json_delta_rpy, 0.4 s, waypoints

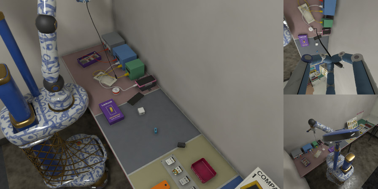R 399 167 634, 48 -24 -84, 75 -38 54, 0, tips 0 -3 132, 8 5 132, -7 4 131. Base. Camera 26 -1039 1180, 35 59 -73, 86 -51 0

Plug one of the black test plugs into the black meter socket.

{"arm": {"position": {"x": -55.1, "y": 88.5, "z": -34.1}, "rotation": {"roll": 5.6, "pitch": 6.2, "yaw": 9.0}, "grip": 0.12, "thumb": {"thumb_x": 0.0, "thumb_y": 17.7, "thumb_z": -16.9}, "index": {"index_x": -23.8, "index_y": -14.1, "index_z": -24.9}, "middle": {"middle_x": 23.9, "middle_y": -13.1, "middle_z": -25.0}}, "base": {"forward": 0.1, "left": 0.0, "turn_left": 0.0}}
